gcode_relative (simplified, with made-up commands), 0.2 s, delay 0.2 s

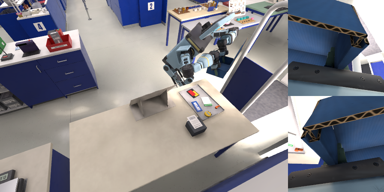R 437 -282 155, 44 -2 -90, 3 100 0, 9. L 445 -27 154, 44 -2 -90, 4 100 -1, 9. Base. Camera 455 -1521 1065, -40 51 -76, 82 57 -5

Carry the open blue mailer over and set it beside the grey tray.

T1 G91 G1 X1.9 Y-15.3 Z-13.5 A-0.2 B0.4 C-2.7 S6.6
T2 G91 G1 X14.8 Y-16.5 Z-13.6 A-0.2 B0.4 C-2.7 S6.6
